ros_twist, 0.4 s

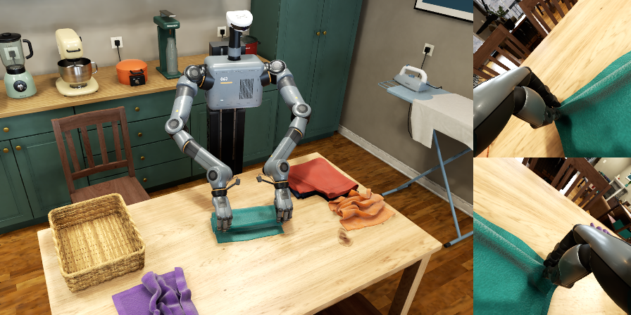R 727 -184 808, 0 -1 -100, 100 0 0, 1, tips 17 32 123, 24 48 124, 6 51 126, -13 48 121. L 728 52 809, 1 0 -100, -100 0 -1, 0, tips 16 -34 124, 24 -49 125, 6 -50 124, -13 -47 121. Base. Camera 1930 -471 1915, -82 22 -53, 24 97 3

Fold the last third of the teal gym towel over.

right_twist: {linear: {x: 0.005, y: 0.002, z: -0.016}, angular: {x: 0.00, y: 0.00, z: 0.00}}
right_gripper: {position: 0.000}
right_thumb: {thumb_x: 0.000, thumb_y: 0.000, thumb_z: 0.000}
right_index: {index_x: 0.000, index_y: 0.000, index_z: 0.000}
right_middle: {middle_x: 0.000, middle_y: 0.000, middle_z: 0.000}
right_ring: {ring_x: 0.000, ring_y: 0.000, ring_z: 0.000}
left_twist: {linear: {x: 0.003, y: -0.001, z: -0.016}, angular: {x: 0.00, y: 0.00, z: 0.00}}
left_gripper: {position: 0.000}
left_thumb: {thumb_x: 0.000, thumb_y: 0.000, thumb_z: 0.000}
left_index: {index_x: 0.000, index_y: 0.000, index_z: 0.000}
left_middle: {middle_x: 0.000, middle_y: 0.000, middle_z: 0.000}
left_ring: {ring_x: 0.000, ring_y: 0.000, ring_z: 0.000}
cmd_vel: {linear: {x: 0.000, y: 0.000}, angular: {z: 0.000}}
